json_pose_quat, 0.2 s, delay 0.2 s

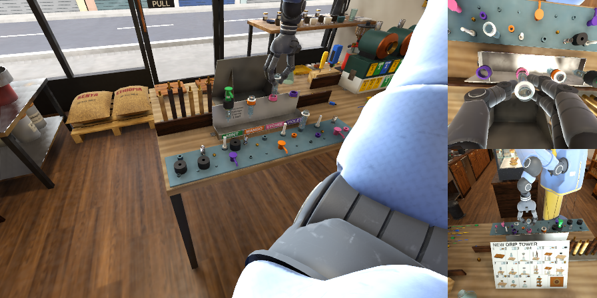R 560 -829 1022, 3 5 -100, 42 91 6, 14, tips 0 -19 176, 15 17 178, -15 18 178. Base. Camera 114 -68 1374, 54 -52 -66, -70 -71 0
{"arm": {"position": [0.560, -0.829, 1.022], "rotation": [0.007, 0.214, 0.977, 0.027], "gripper": 0.014, "thumb": [0.000, -0.019, 0.176], "index": [0.015, 0.017, 0.178], "middle": [-0.015, 0.018, 0.178]}, "base": [0.000, 0.000, 0.000]}

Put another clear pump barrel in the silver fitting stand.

{"arm": {"position": [0.559, -0.829, 1.019], "rotation": [0.011, 0.214, 0.976, 0.026], "gripper": 0.000, "thumb": [0.000, -0.009, 0.173], "index": [0.015, 0.010, 0.175], "middle": [-0.015, 0.011, 0.176]}}
